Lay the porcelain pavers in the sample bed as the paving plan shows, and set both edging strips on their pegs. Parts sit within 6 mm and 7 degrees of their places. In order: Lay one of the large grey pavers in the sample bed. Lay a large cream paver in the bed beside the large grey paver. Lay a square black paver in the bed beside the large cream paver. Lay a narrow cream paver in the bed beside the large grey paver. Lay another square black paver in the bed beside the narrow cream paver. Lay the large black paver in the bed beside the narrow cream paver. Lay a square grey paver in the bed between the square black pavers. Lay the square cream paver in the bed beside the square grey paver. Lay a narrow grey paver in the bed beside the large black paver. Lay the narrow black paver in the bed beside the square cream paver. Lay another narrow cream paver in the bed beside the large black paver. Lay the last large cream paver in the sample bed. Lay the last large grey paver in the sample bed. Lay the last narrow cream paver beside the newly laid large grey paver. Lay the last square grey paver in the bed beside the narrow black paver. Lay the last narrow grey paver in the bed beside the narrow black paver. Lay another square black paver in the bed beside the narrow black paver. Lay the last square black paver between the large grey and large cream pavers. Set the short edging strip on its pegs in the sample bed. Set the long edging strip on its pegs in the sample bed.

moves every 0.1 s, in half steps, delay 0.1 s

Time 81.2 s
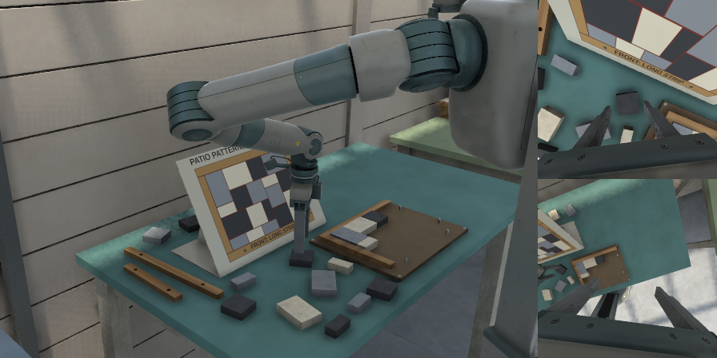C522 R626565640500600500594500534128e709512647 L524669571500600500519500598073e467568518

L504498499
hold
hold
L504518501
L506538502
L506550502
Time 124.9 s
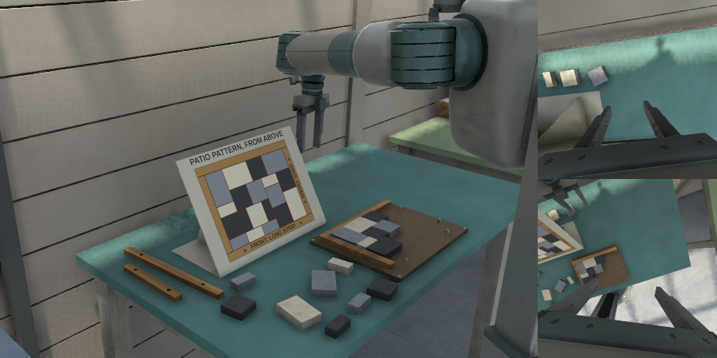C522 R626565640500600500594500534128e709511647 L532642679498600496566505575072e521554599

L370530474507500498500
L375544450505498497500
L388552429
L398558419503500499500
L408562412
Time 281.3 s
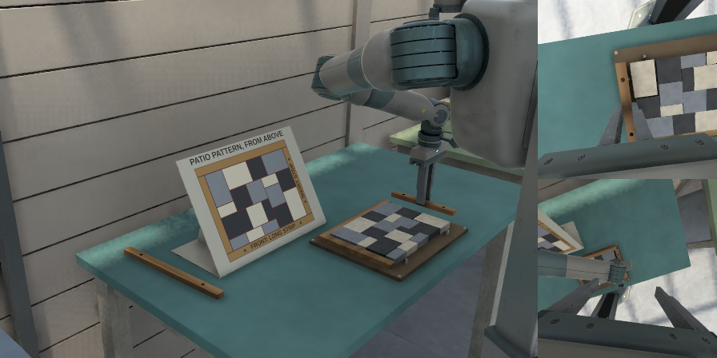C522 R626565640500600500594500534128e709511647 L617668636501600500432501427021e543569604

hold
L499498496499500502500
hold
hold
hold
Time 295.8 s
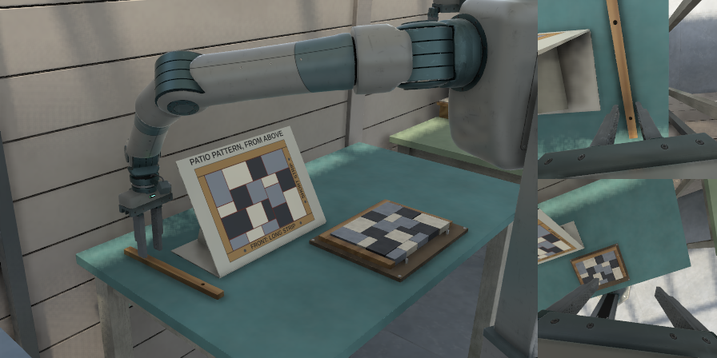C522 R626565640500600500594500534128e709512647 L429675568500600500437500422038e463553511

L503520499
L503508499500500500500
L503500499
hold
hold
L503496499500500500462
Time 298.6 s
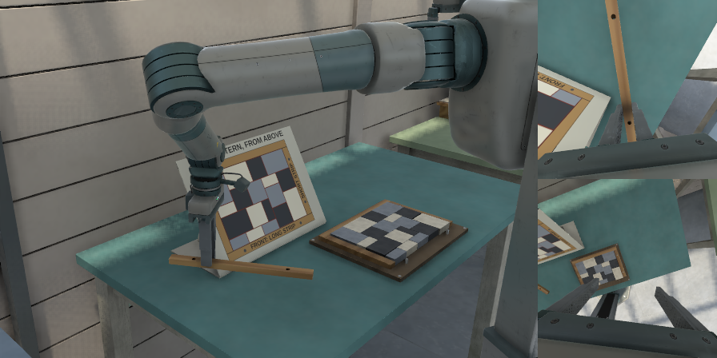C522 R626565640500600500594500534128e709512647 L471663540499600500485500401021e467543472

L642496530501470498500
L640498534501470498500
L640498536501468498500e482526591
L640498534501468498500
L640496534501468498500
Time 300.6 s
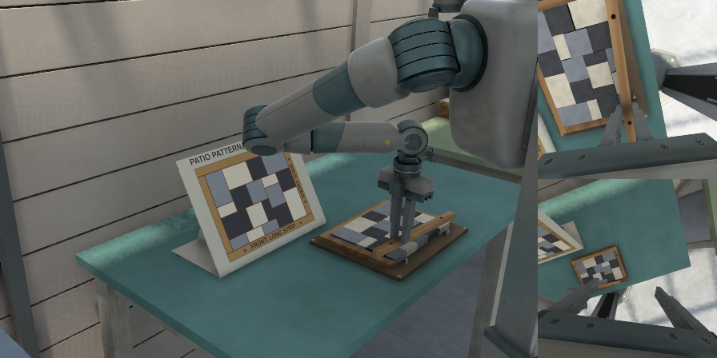C522 R626565640500600500594500534128e709512647 L588664569500600500568500427021e501593567

L559526512e557534520
L530520505
L510510501
hold
hold
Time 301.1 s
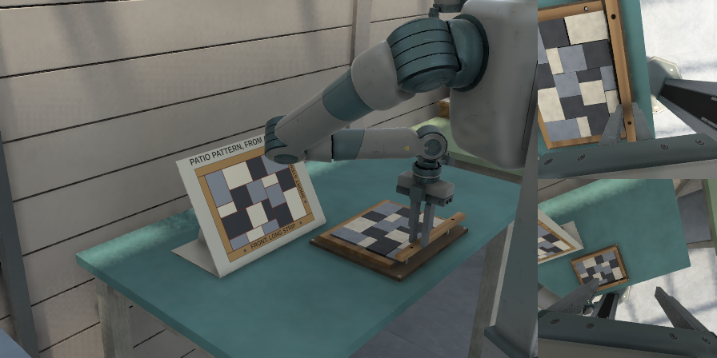C522 R626565640500600500594500534128e709512647 L598668571501600500573500431021e513600573

hold
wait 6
L499500497500498500500
L497500497
hold
L499500497
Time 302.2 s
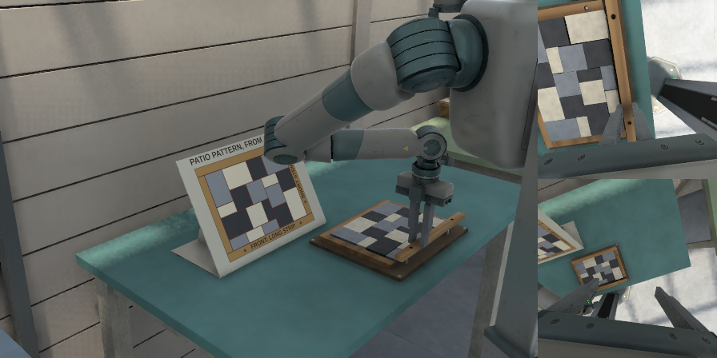C522 R626565640500600500594500534128e709512647 L598668571501600500573499432021e513600572

hold
hold
L499510497
L495520496
L492522498
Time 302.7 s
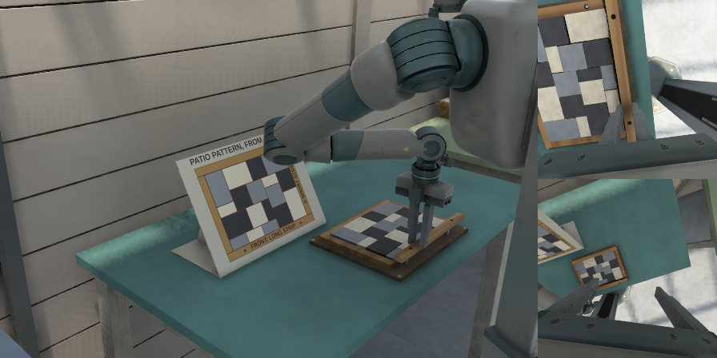C522 R626565640500600500594500534128e709512647 L597669571501600500573499432021e513600572

L494516500502500501500
L492506504
L492502506
hold
hold
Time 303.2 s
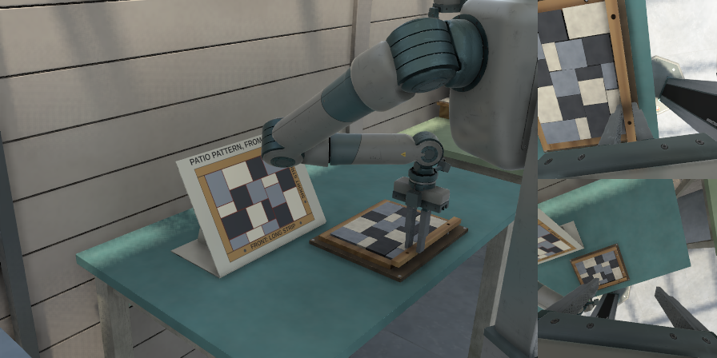C522 R626565640500600500594500534128e709512647 L596672572500600500573500432021e511601570

L501498498500498500500
L501500496
L501502496
L501506496
L501506498
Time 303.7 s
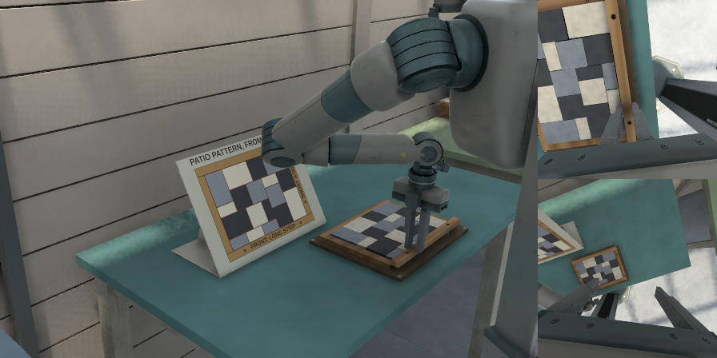C522 R626565640500600500594500534128e709512647 L596672572500600500574500432021e511601570

L501506498
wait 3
L500504500500498500500
L500504500500500500500
L498504499
L499504497
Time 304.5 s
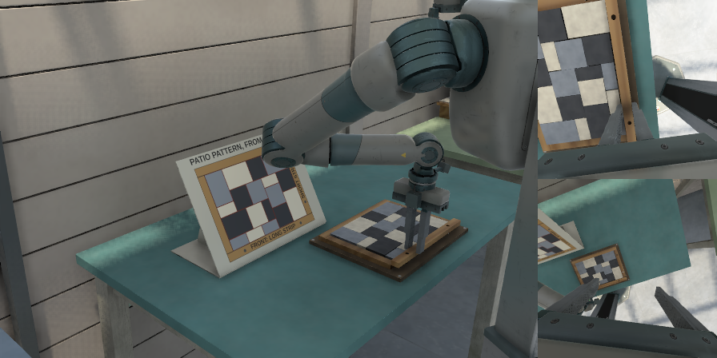C522 R626565640500600500594500534128e709512647 L596673572500600500573500432021e512601570

L499502496501498498500
L499502497
L498500499501500498500
L499500497
L497500495502500501500
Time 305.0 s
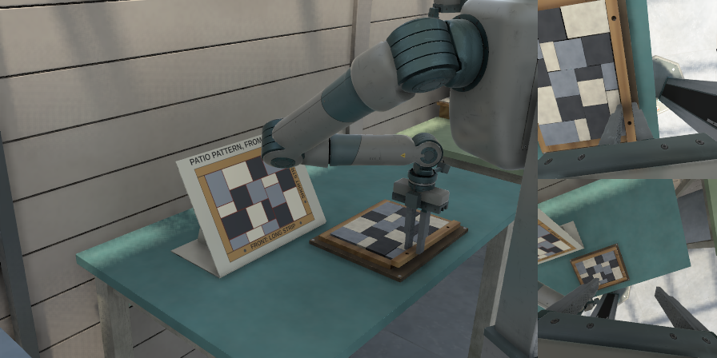C522 R626565640500600500594500534128e709512647 L596673572500600500573499432021e511601570

L499500496
L501500496
L501502496
hold
L499502497
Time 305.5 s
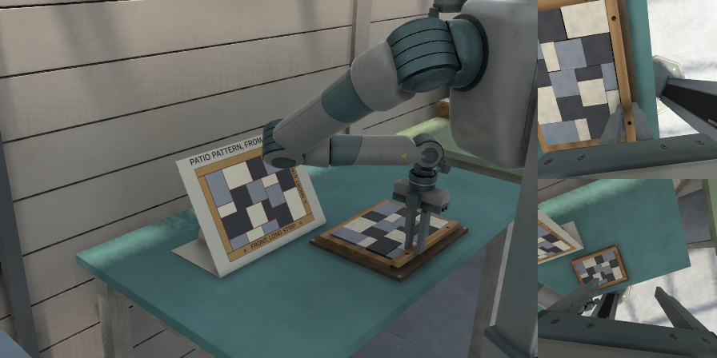C522 R626565640500600500594500534128e709512647 L596673572500600500573500432021e512601570

hold
hold
L499502497500500500510
L499502497500500500507
hold
hold
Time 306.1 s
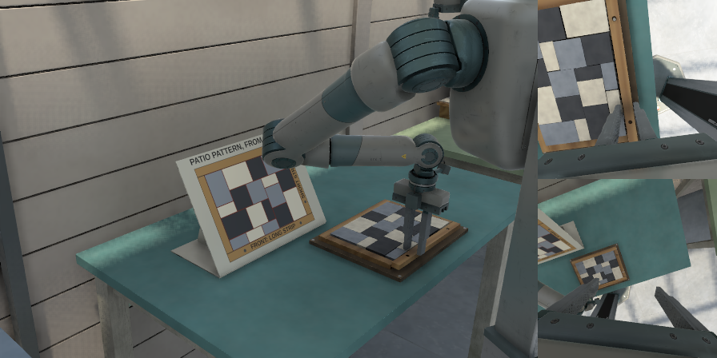C522 R626565640500600500594500534128e709512647 L596674572500600500573500432028e512602570

L501494498
L501484498
L518480508
L548486528
L577494547e573502555
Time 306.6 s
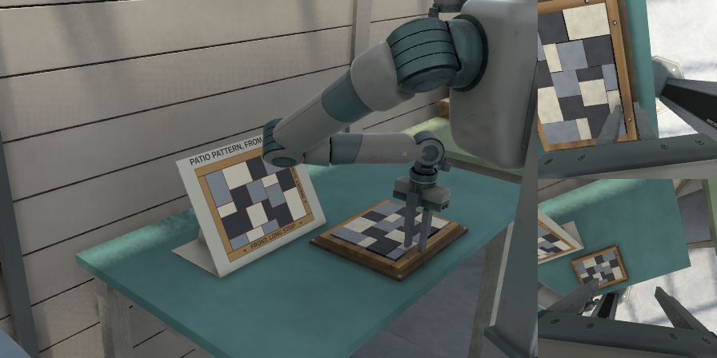C522 R626565640500600500594500534128e709512647 L597671573500600500573500432028e512601571

L593498559
L581504551
L552516529
L520524509
L503522499
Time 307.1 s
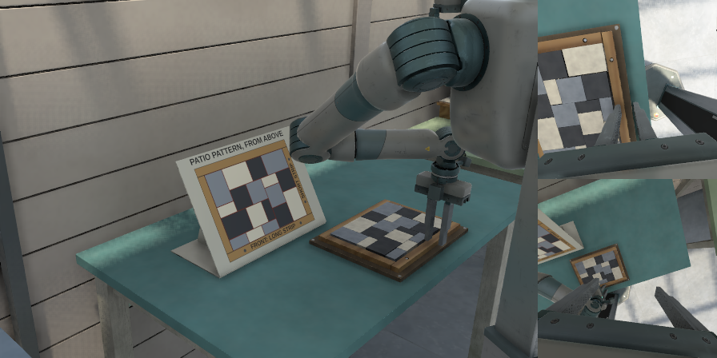C522 R627565640500600500594500534128e709511647 L612673582499600500573500432028e528602580

hold
hold
hold
L500500500
hold
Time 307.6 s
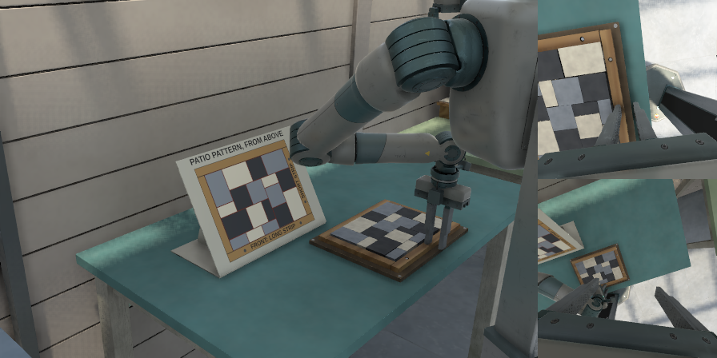C522 R626565640500600500594500534128e709511647 L612675582500600500573500432028e528604579

hold
L502478494
L505450491
L507414492
L504388493500500500540
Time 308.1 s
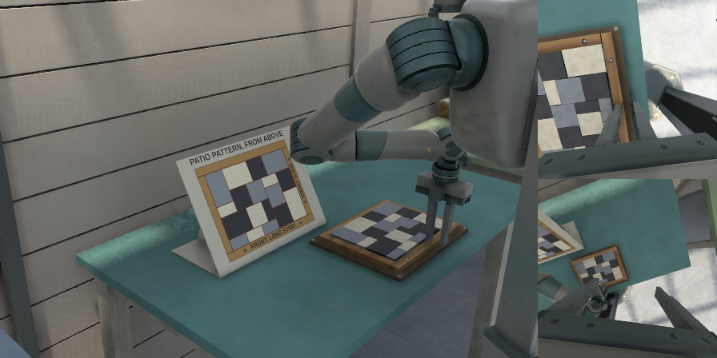C522 R626565640500600500594500534128e709512647 L613671582500600500573500432028e529603580

L501374496500500500540e501438549
L496370499500500500540e500406565
L496376501500500500540e499386571
L493386502e499374569
L496408501e499398550
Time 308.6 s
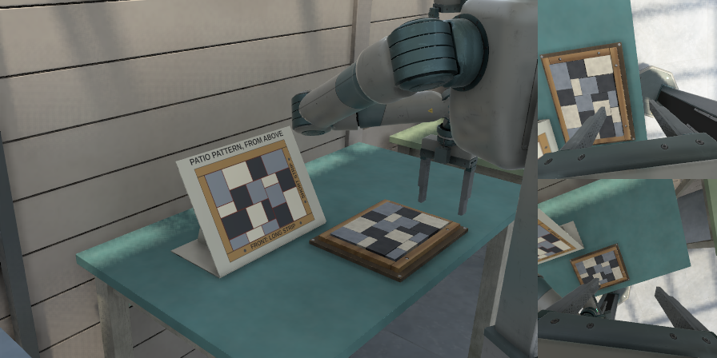C522 R626565640500600500594500534128e709512647 L613645582500600501573500432100e530588591

L496432499e499430531
L497462497
L497482497
L499494497
hold
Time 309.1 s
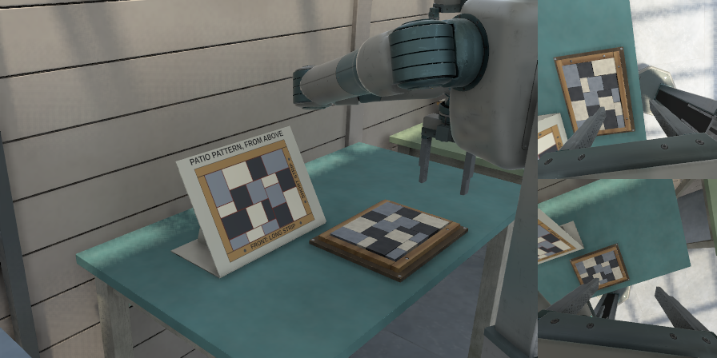C522 R626565640500600500594500534128e709511647 L612634582500600501573500432100e530574598

hold
hold
hold
hold
hold
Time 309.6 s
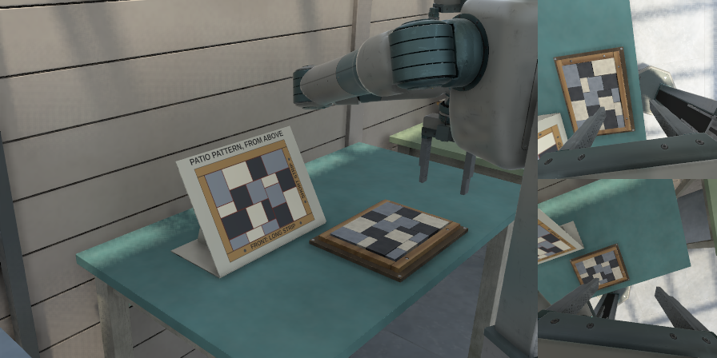C522 R626565640500600500594500534128e709511647 L612634582500600500573500432100e530574598

hold
hold
hold
hold
hold
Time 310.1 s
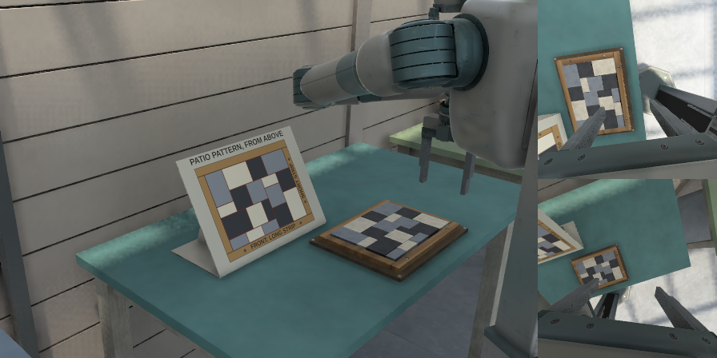C522 R626565640500600500594500534128e709511647 L612634582500600500573500432100e530574598

done
